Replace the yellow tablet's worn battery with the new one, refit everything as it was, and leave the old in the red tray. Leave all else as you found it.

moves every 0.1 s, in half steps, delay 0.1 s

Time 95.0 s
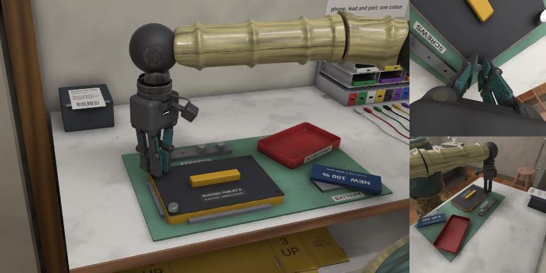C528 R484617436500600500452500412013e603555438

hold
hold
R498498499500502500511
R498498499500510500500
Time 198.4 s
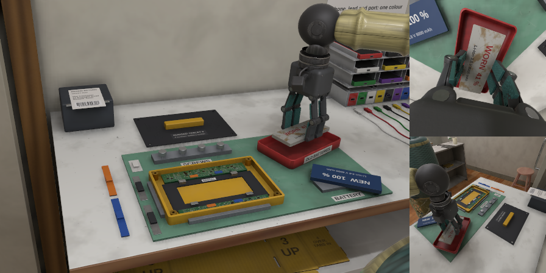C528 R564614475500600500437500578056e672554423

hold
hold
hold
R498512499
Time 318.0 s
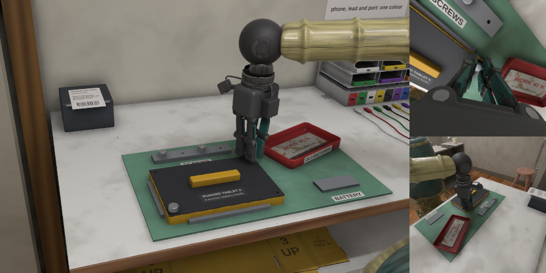C528 R532617454500600500586500551013e650550431

R500500500500604500500
R500500500500604500500e495474490
R500500500501602498500
R500500500500604500500e490472491
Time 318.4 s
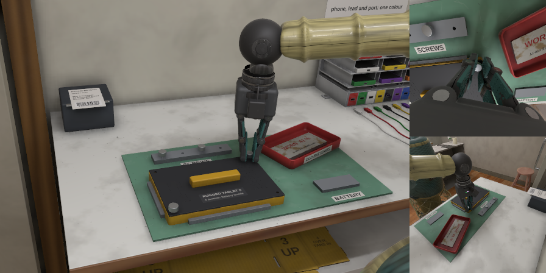C528 R532617454500600500597500474013e649544429

R500500500500604500500e492474491
R500500500498604499500e493472489
R500500500498604499500e491470489
R500500500500584500500
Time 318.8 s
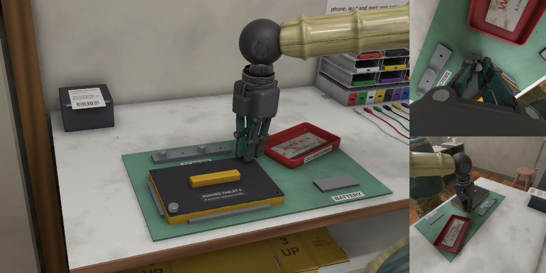C528 R532617454500600500548500412013e647538427

R500500500501542498500
hold
hold
R500500500500498500511
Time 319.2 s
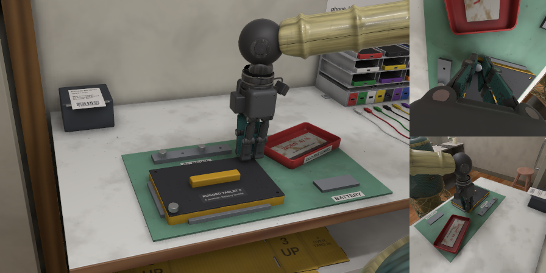C528 R532617454500600500531500405013e646535426

R500500500500492500500e503510503
R500500500500456500500e506520508
R500500500500416500500e509528511
R500500500500398500500e508530513
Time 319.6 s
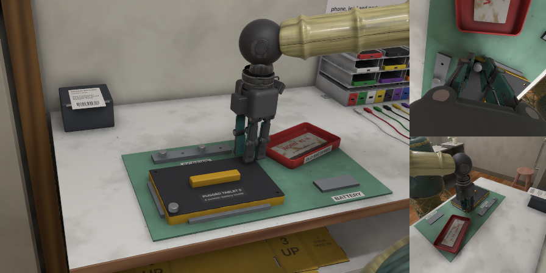C528 R533617454500600500561500421024e648539427

R499500497500396500500e506532513
R498498499500396500500e505530512
R500500500500396500500e505528510
R500500500500398500500e505526510
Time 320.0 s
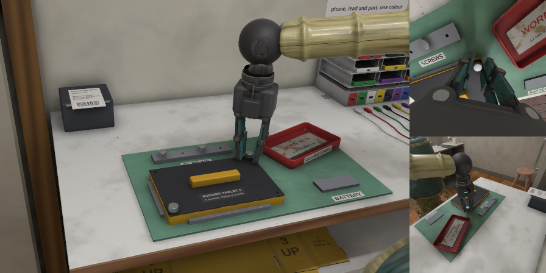C528 R533617454500600500599500489024e649546430

R499500497500398500500e505528510
R498500499502396501500
R500502500500396500500e506526508
R500498500500396500500
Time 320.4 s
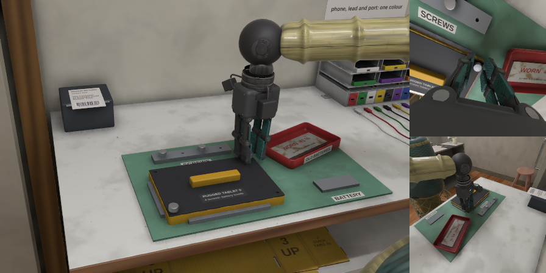C528 R532617453500600500578500563024e650551432

R500500500500396500500e504524508
R499498497500398500500e501528509
R499502497500398500500
R500502500500396500500e502522507
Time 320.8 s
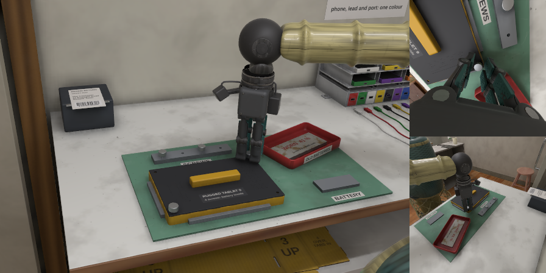C528 R532617453500600500510500600024e650556433

R500498500500396500500
R500500500500398500500e500522506
R498500499502400501500
R500502500500400500500e503522505
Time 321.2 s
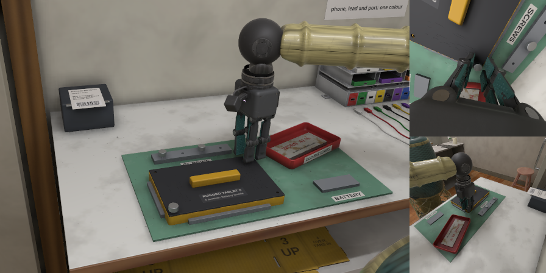C528 R532617453500600500436500577024e651561435

R500498500500400500500
R498500499500402500500e503520505
R499500497500402500500
R500500500500402500500e501520504
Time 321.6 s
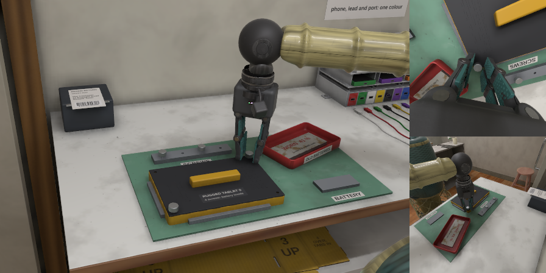C528 R532617453500600500401500512024e651565436

R500500500500402500500
R498500499500402500500e501518504
R498498499500400500500
R500500500500400500500e499516504
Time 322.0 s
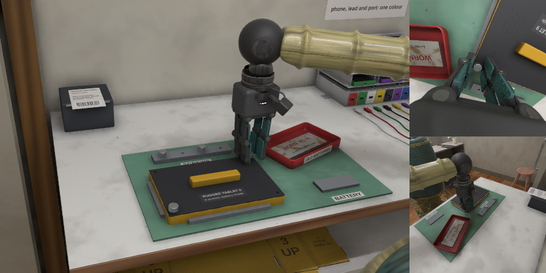C528 R532617454500600500420500440024e651568437

R501500498500414500483
R500500500500452500500
R498498499500498500500e502504501
R498498499500548500500
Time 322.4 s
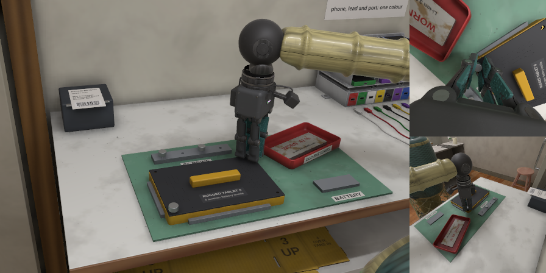C528 R533617454500600500447500415013e651570437

R498498499500584500500e501490498
R498498499500598500500
R501498498500600500500e501486496
R501498498500600500500
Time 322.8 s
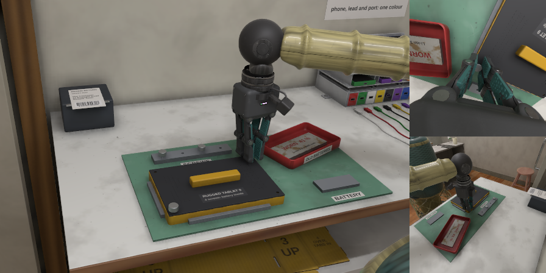C528 R533617454500600500405500469013e651567436

R501498498500598500500e499482496
R499498497500598500500e499488497
R498498499500598500500
R498498499500600500500e499482496
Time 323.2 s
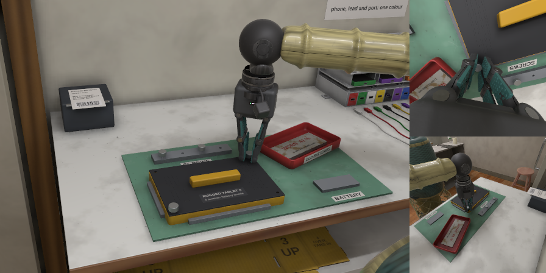C528 R533617454500600500410500543013e651563435

R498498499500600500500
R501498498500598500500e499482496
R501498498500598500500
R500498500498600499500e497482495
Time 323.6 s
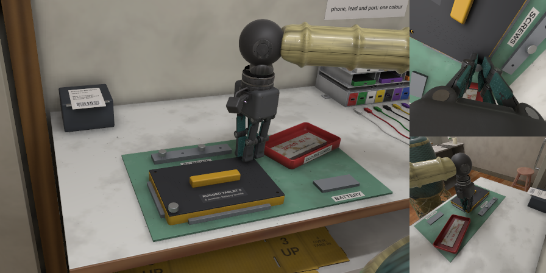C528 R533617454500600500464500593013e651559434

R500498500498602499500e497484495
R500498500500602500500e500480494
R500498500500602500500e498476493
R500498500500604500500e498478493
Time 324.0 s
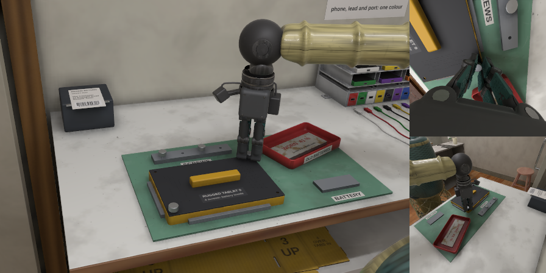C528 R533617454500600500541500591013e650555433

R500498500500604500500
R500498500500604500500e496476492
R500498500500604500500
R500498500500604500500e494476492
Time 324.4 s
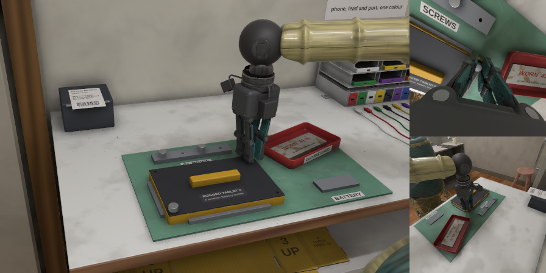C528 R532617454500600500594500535013e650549431

R500498500500604500500
R500498500498604499500e494474492
R500498500498604499500e494476492
R500498500500604500500e493472489
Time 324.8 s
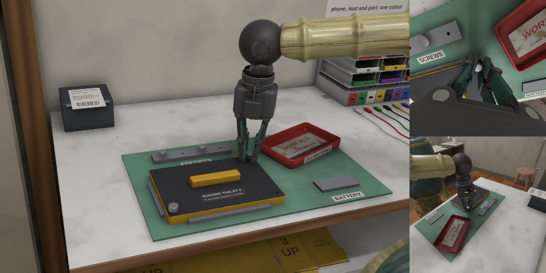C528 R532617454500600500590500457013e649543429

R500498500500604500500e491470489
R500500500500604500500e492468487
R500500500501586498500
R500500500501546498500e494486494
